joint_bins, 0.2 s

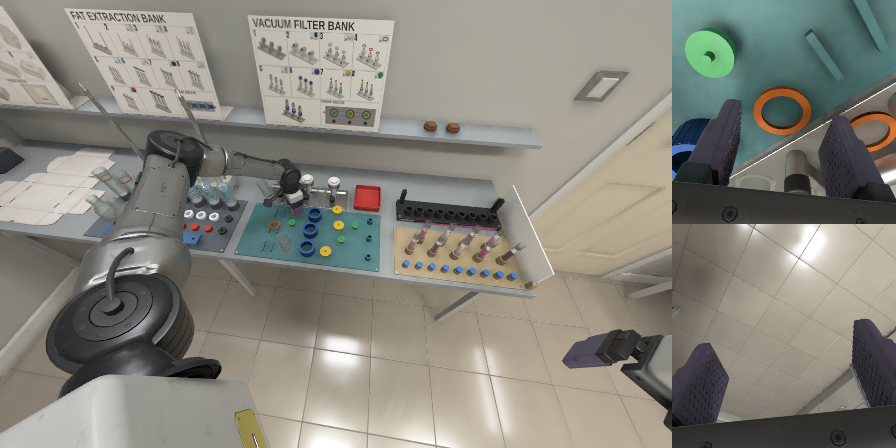R joints 105 37 -86 109 106 -98 74, 464 -138 1199, 0 0 -100, 0 -100 0, 94. L joints 73 79 -110 78 95 -53 -4, 397 633 826, 0 0 -100, 5 100 0, 60. Torso joints 375. Head 55 54. Camera 201 60 1514, 33 48 -81, 82 -57 0

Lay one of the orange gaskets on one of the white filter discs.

128 128 128 128 128 128 128 255 122 124 127 122 130 135 128 162 128 128 128
